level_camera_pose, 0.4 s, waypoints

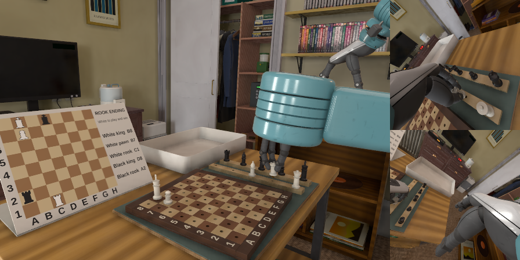R 417 49 795, 0 100 0, -53 0 85, 96, tips 15 -12 123, 21 106 124, 4 106 125. L 226 258 722, 0 100 0, 38 0 -93, 7, tips 15 -36 124, 22 -58 125, 4 -58 125. Base. Camera 325, 0 22 98, 100 -2 0
R604512449500600500447500585096t500500500i500500500m500500500 L557565431500600500538500407007t500500500i500500500m500500500 B500500500

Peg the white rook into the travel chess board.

L557561431500600500538500407000t501494499i499505498m500504499
